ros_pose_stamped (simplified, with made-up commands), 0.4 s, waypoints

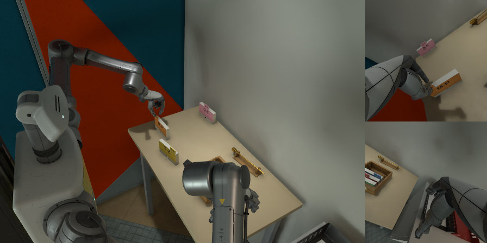R 491 -288 290, 0 0 -100, 100 0 0, 104, tips 9 -10 133, 25 112 135, 7 113 135, -11 113 131. L 514 441 116, 0 0 -100, -99 -15 0, 5, tips 16 -35 134, 17 -66 136, 7 -47 80, -11 -43 71. Base. Camera 176 -664 995, 31 71 -63, 92 -39 1
right_pose: {position: {x: 0.4909, y: -0.2876, z: 0.2896}, orientation: {x: -0.707, y: -0.707, z: 0.001, w: 0.001}}
right_gripper: {position: 0.1037}
right_thumb: {thumb_x: 0.0088, thumb_y: -0.0099, thumb_z: 0.1331}
right_index: {index_x: 0.0249, index_y: 0.1122, index_z: 0.1349}
right_middle: {middle_x: 0.0065, middle_y: 0.1127, middle_z: 0.1354}
right_ring: {ring_x: -0.0114, ring_y: 0.1131, ring_z: 0.1314}
left_pose: {position: {x: 0.5145, y: 0.4414, z: 0.1162}, orientation: {x: 0.760, y: -0.650, z: 0.001, w: 0.001}}
left_gripper: {position: 0.0052}
left_thumb: {thumb_x: 0.0160, thumb_y: -0.0352, thumb_z: 0.1341}
left_index: {index_x: 0.0166, index_y: -0.0664, index_z: 0.1356}
left_middle: {middle_x: 0.0069, middle_y: -0.0468, middle_z: 0.0799}
left_ring: {ring_x: -0.0111, ring_y: -0.0431, ring_z: 0.0715}
base: {forward: 0.0000, left: 0.0000, turn_left: 0.000}

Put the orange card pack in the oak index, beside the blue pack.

right_pose: {position: {x: 0.4914, y: -0.2874, z: 0.2894}, orientation: {x: -0.707, y: -0.707, z: 0.001, w: 0.001}}
left_pose: {position: {x: 0.5151, y: 0.4421, z: 0.0962}, orientation: {x: 0.759, y: -0.651, z: 0.002, w: 0.000}}
left_gripper: {position: 0.0055}
left_thumb: {thumb_x: 0.0160, thumb_y: -0.0348, thumb_z: 0.1344}
left_index: {index_x: 0.0166, index_y: -0.0669, index_z: 0.1356}
left_middle: {middle_x: 0.0069, middle_y: -0.0469, middle_z: 0.0797}
left_ring: {ring_x: -0.0112, ring_y: -0.0431, ring_z: 0.0716}
base: {forward: 0.0001, left: -0.0001, turn_left: 0.000}
